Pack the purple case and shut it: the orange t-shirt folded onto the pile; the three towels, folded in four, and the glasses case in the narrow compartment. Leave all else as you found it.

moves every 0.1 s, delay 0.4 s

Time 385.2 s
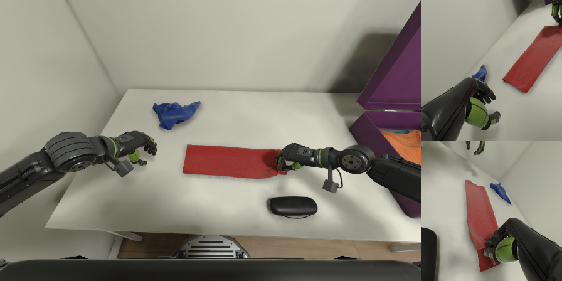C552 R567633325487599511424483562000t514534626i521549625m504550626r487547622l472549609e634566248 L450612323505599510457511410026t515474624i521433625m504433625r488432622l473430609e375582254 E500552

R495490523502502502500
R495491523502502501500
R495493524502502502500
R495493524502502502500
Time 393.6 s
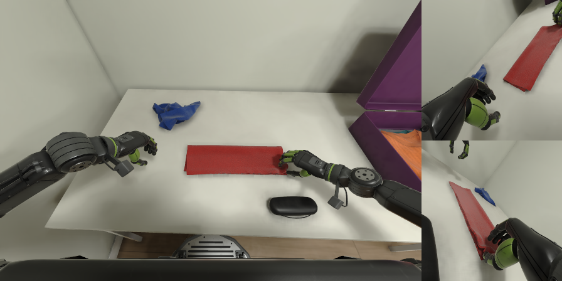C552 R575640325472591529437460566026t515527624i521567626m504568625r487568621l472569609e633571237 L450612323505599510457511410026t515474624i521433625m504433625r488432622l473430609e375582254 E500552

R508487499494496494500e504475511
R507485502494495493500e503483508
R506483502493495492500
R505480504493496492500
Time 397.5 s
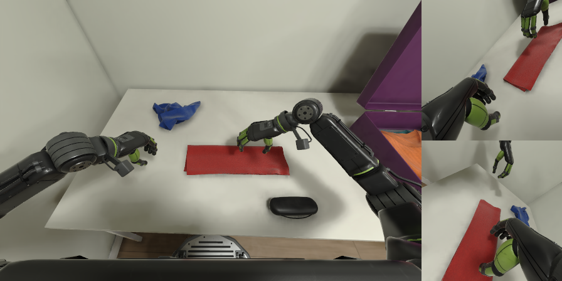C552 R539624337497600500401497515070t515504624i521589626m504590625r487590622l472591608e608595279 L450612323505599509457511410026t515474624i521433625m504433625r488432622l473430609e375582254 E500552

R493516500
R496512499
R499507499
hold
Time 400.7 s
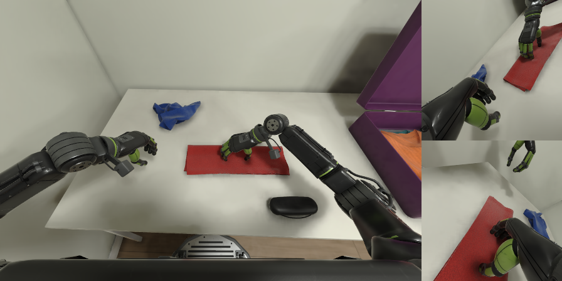C552 R527643339497600500400497503071t515504624i521589626m504590625r487590622l472591608e597603283 L450612323505599510457511410026t515474624i521433625m504433625r488432622l473430609e376582254 E500552

Ri500495500m500495500r500495500l500495500
Rt500502500i500495500m500495500r500495500l500495500
Ri500495500m500495500r500495500l500495500
Ri500495500m500495500r500495500l500495500
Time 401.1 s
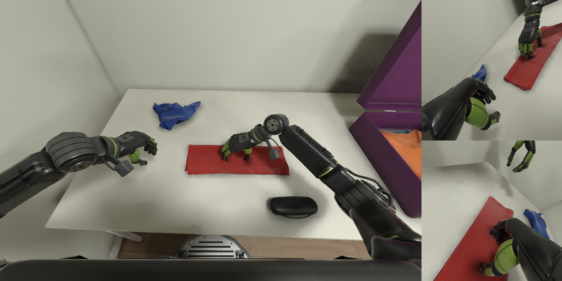C552 R527643339497600500400497503065t515505624i521585625m504585625r487584622l473583609e597603283 L450612323505599510457511410026t515474624i521433625m504433625r488432622l473430609e376582254 E500552

Ri500495500m500495500r500495500l500495500
Ri500495500m500495500r500495500l500495500
Ri500495500m500495500r500495500l500495500
Ri500495500m500495500r500495500l500495500
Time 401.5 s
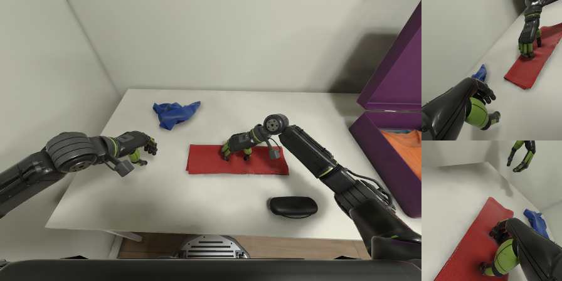C552 R527643339497600500400497503061t515506624i521581625m504581625r487579622l472577609e597603283 L450612323505599510457511410026t515474624i521433625m504433625r488432622l473430609e376582254 E500552

Ri500494500m500495500r500495500l500495500
Ri500494500m500495500r500494500l500495500
Ri500494500m500495500r500494500l500495500
Ri500494500m500495500r500494500l500495500
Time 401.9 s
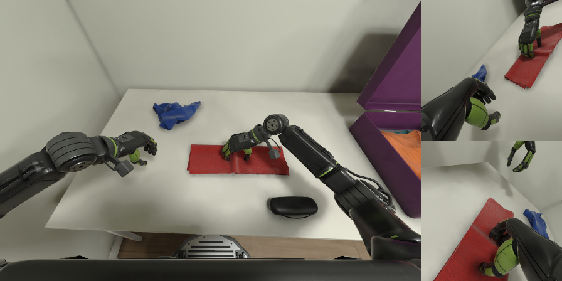C552 R527643339497600500400496503056t515505624i521576626m504576625r487572622l472570609e597603283 L450612323505599510457511410026t515474624i521433625m504433625r488432622l473430609e376582254 E500552

Ri500494499m500495500r500494500l500495500
Ri500493499m500495500r500494500l500495500
Ri500494500m500495500r500494500l501495500
Rm500496500r500494500l501495500
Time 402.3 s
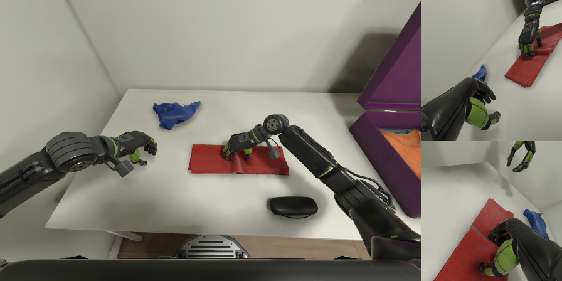C552 R527643339496600500400496503051t515505624i521571626m504571625r487566622l472564609e597603283 L450612323505599510457511410026t515474624i521433625m504433625r488432622l473430609e376582254 E500552

Ri500495500m500496500r500494499l500495500
Ri500494499m500495500r500493499l500495500
Ri500494499r500494500l500495500
Ri500494500m500496500r500495500
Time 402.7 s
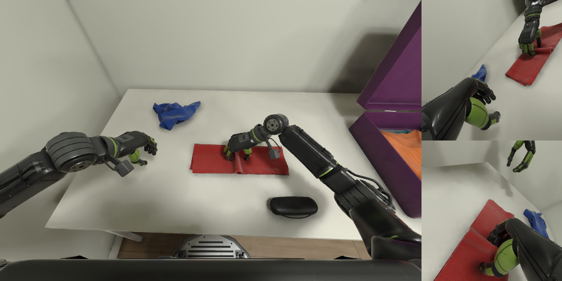C552 R527643339497600500400497503044t515506624i521564625m504565625r487558622l472557609e597603283 L450612323505599510457511410026t515474624i521433625m504433625r488432622l473430609e376582254 E500552

Rm500496500r500496500
Ri500495500m500496500
Ri500494499m500496500
Ri500494499m500496500
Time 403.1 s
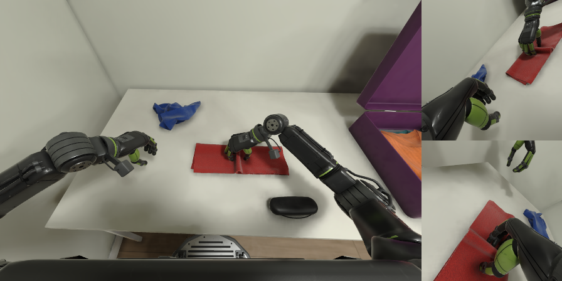C552 R527643339497600500400497503038t515506624i521559625m504559625r487551622l472551609e597603283 L450612323505599510457511410026t515474624i521433625m504433625r488432622l473430609e376582254 E500552

Ri500495499m500496500
Ri500496499m500496500
Ri500496499m500496500
Rm500496501
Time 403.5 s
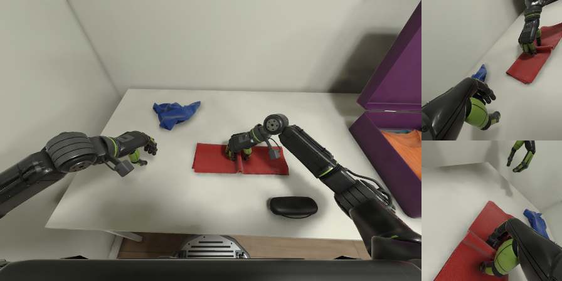C552 R527643339497600500400497503034t515506624i521555626m504555625r487547622l472549609e597603283 L450612323505599510457511410026t515474624i521433625m504433625r488432622l473430609e376582254 E500552

Rt501519499m500499499
Rt502535495i499491496m500496497
Rt504548488i498484492m501492495
Rt504542485i497481490m501489495
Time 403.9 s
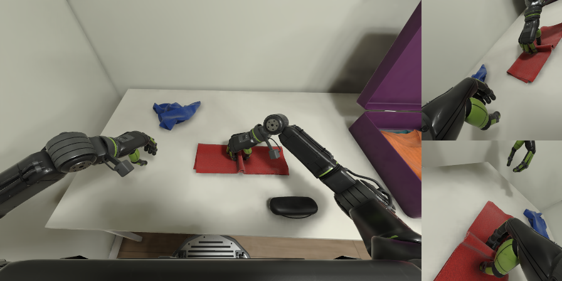C552 R527643339497600500400497503028t515506624i521549625m504550625r487547622l472549609e597603283 L450612323505599510457511410026t515474624i521433625m504433625r488432622l473430609e376582254 E500552

Rt504538486i497481490m501489496
Rt504539485
hold
Rt504541484
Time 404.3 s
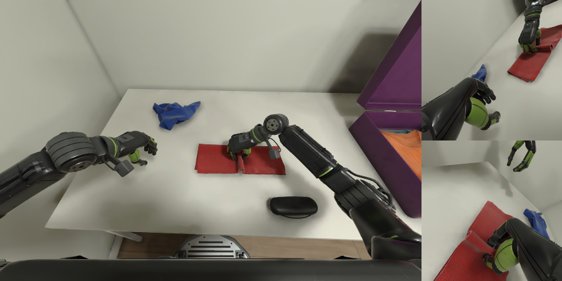C552 R527643339497600500400497503009t516523623i521546624m504547623r487547622l472549609e597603283 L450612323505599510457511410026t515474624i521433625m504433625r488432622l473430609e375582254 E500552

Rt504541483
Rt504541483
hold
hold
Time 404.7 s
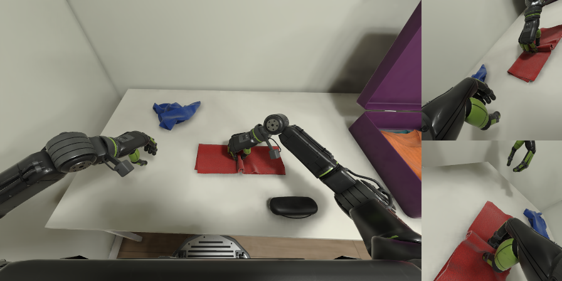C552 R527643339497600500400497503006t516524624i521545624m504545624r487547622l472549609e597603283 L450612323505599510457511410026t515474624i521433625m504433625r488432622l473430609e376582254 E500552

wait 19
R501501498
R501496498
R501490499
R501484499
R501479499
R500477499
R500477499
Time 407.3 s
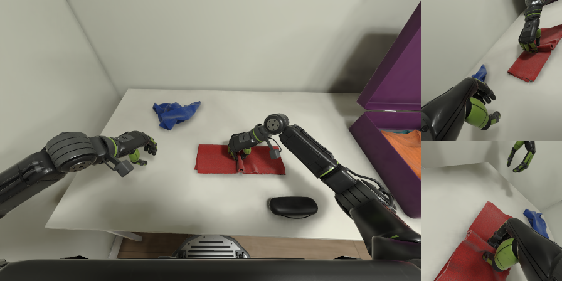C552 R527643339497600500400497503005t516525624i521546624m504546625r487547622l472549609e598603283 L450612323505599510457511410026t515474624i521433625m504433625r488432622l473430609e375582254 E500552

R500477499
R501477499
R501478499
R501479499
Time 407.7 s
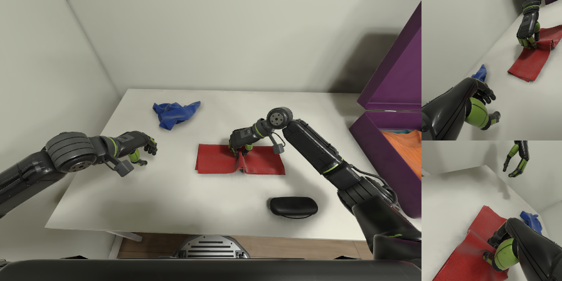C552 R528636339497600500400497503005t516525624i521546624m504546625r487547622l472549609e599601284 L450612323505599509457511410026t515474624i521433625m504433625r488432622l473430609e375582254 E500552

R500481499
R500485499
R500489499
hold
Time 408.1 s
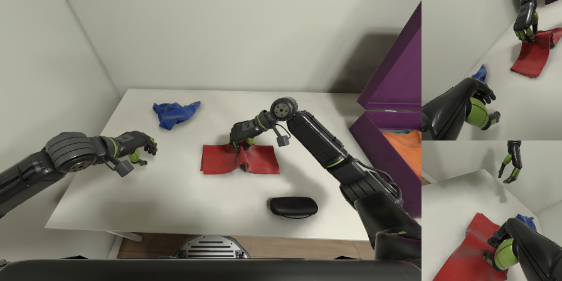C552 R528626339496600500400496503005t516526624i521546624m504546625r487547622l472549609e599598287 L450612323505599509457511410026t515474624i521433625m504433625r488432622l473430609e375582254 E500552

hold
R501499499
hold
R501498499
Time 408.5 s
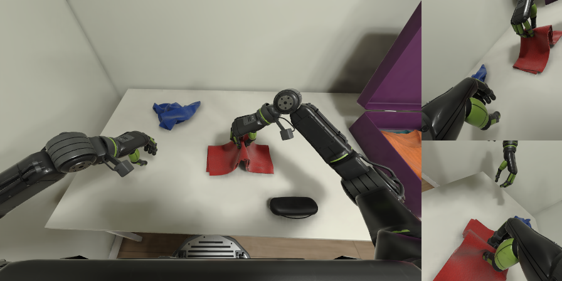C552 R527620339496600500400496503005t516526624i521546624m504546625r487547622l472549609e599595289 L450612323505599509457511410026t515474624i521433625m504433625r488432622l473430609e375582254 E500552

R500493499
R500487499
R501481499
R501477499500500501500
R501473499
R501471499500500501500
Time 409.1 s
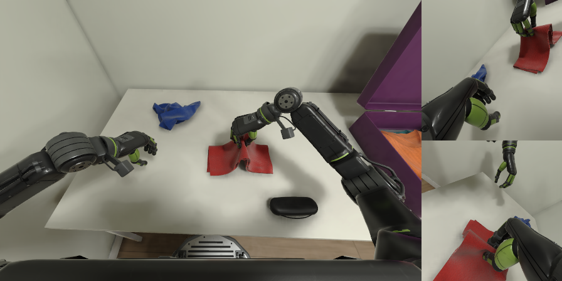C552 R527618339496600500400496503005t516526624i521546624m504546625r487547622l472549609e599595289 L450612322505599509457511410026t515474624i521433625m504433625r488432622l473430609e375582254 E500552

R501468500501504501500
R502466499501508502500
R504466500500510502500t504540483
R505469500500510502500
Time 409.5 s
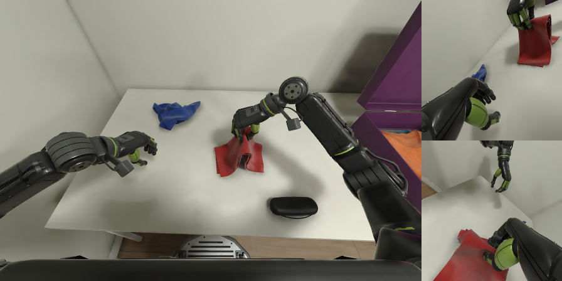C552 R528609339495600500400496503005t516526624i521546624m504546625r487547622l472549609e600591291 L450612322505599509457511410026t515474624i521433625m504433625r488432622l473430609e375582254 E500552

R504476500500511502500
R504484501501513502500
R505489501501514501500
R505492501500514501500
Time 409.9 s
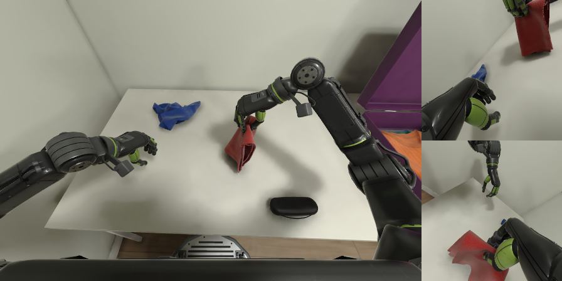C552 R528595339493600501401493512005t515526624i521546624m504546625r487547622l472549609e601586294 L450612322505599510457511410026t515474624i521433625m504433625r488432622l473430609e375582254 E500552

R505493501500514501500
R505493502501515500500t506540483
R505493502501515500500
R505493502501515500500
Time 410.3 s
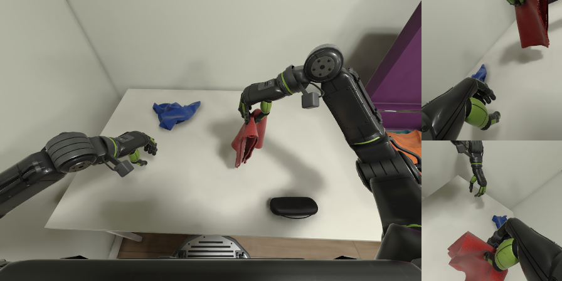C552 R530588340491600503405491530005t514526624i521546624m504546625r487547622l472549609e603584293 L450612322505599509457511410026t515474624i521433625m504433625r488432622l473430609e375582254 E500552

R505494502501515501500
R505494503501515501500m502489493
R506495503501514500500
R506495503501514500500
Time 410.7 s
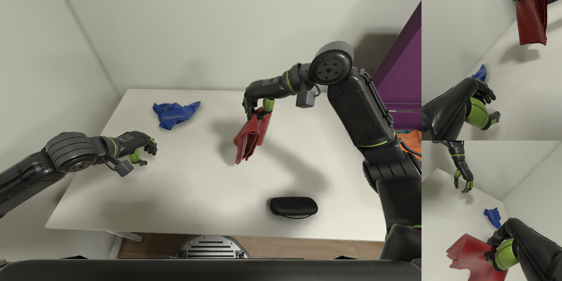C552 R532585341492600505414490549005t512526624i521546624m504547626r487547622l472549609e606583292 L450612323505599509457511410026t515474624i521433625m504433625r488432622l473430609e375582254 E500552

R505495503501515501500
R505495503500515500500
R506496503500515500500t509539483
R506496504501515501500
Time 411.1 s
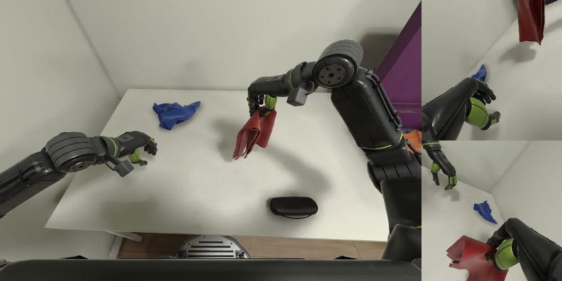C552 R534583343492599508426489567005t511527624i521546624m503548626r487547622l472549609e607582291 L450612323505599509457511410026t515474624i521433625m504433625r488432622l473430609e375582254 E500552

R506497504501515500500
R506497504501514500500
R506497505501514500500
R507497505501515501500
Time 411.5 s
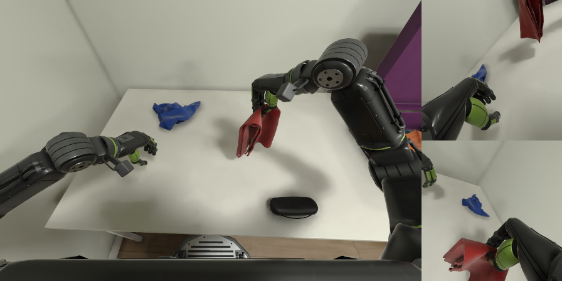C552 R536582345494599510441489580005t510527623i521546624m503548625r487548622l472549609e607581292 L450612323505599509457511410026t515474624i521433625m504433625r488432622l473430609e375582254 E500552

R507497505500515501500
R507498505500515500500r501499499
R506498505501513500500
R505498504501512500500
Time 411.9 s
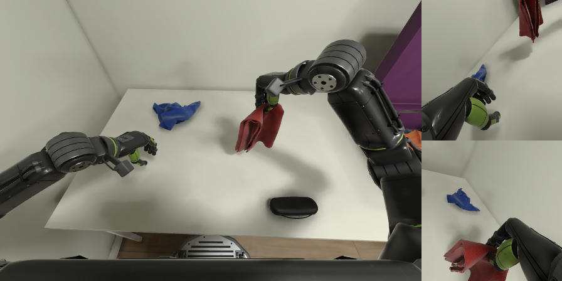C552 R539581347496599512462487591004t508527623i521545624m503548626r487548622l472549609e606580293 L450612323505599509457511410026t515474624i521433625m504433625r488432622l473430609e375582254 E500552

R504498503500510500500
R504499502500507500500
hold
R501499499500501500500
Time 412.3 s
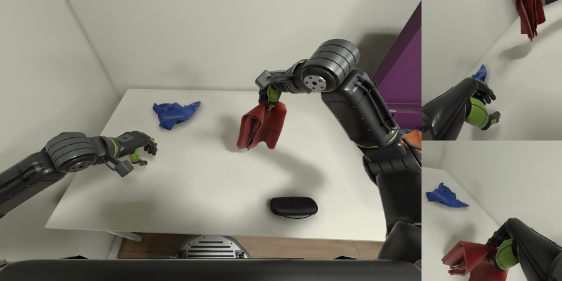C552 R542581350498599514482486597004t507527623i521544624m503548626r487549622l472549609e604580295 L450612323505599509457511410026t515474624i521433625m504433625r488432622l473430609e375582254 E500552

hold
hold
hold
hold
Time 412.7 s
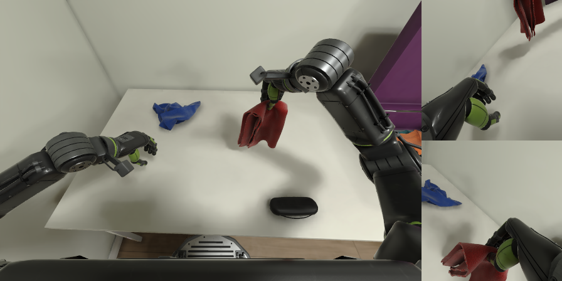C552 R543580351499599514492486599004t506527623i521544623m503548626r487549622l472549609e603579296 L450612323505599509457511410026t515474624i521433625m504433625r488432622l473430609e375582254 E500552

hold
R501496499e501495499 L500495499e499494501
R501489499e501488499 L500488499e499487501
R501480499e501481500 L501480499e500481501
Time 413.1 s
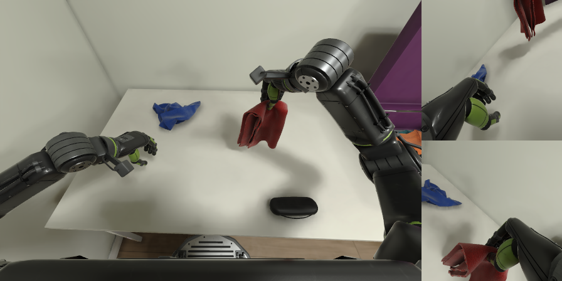C552 R543580351499599514492486599004t506527623i521544623m503548626r487549622l472549609e603579296 L450612323505599509457511410026t515474624i521433625m504433625r488432622l473430609e375582254 E500552

R501474499e499477501 L501475499e500478501
R500472499e499476502 L501473499e500477502
R500474499e499477501 L500474499e500478501
R500478499e500479500 L500478499e500479500
